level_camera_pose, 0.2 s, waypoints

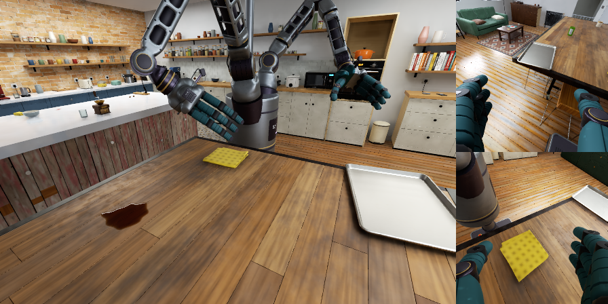R -39 251 835, 69 68 26, 45 -12 -89, 194, tips 0 -112 232, 37 110 235, 0 110 235, -37 110 235. L 650 208 1073, -10 50 -86, -99 -8 7, 202, tips 0 120 232, 37 -117 234, 0 -117 234, -37 -117 234. Camera 1507, -1 42 91, 100 2 0
R490563459569568526545488411194t500500500i500500500m500500500r500500500 L662552518490550414401492507202t500500500i500500500m500500500r500500500

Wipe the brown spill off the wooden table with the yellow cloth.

R493570464555572542570487430193t500499501 L662552518490549414401492507202
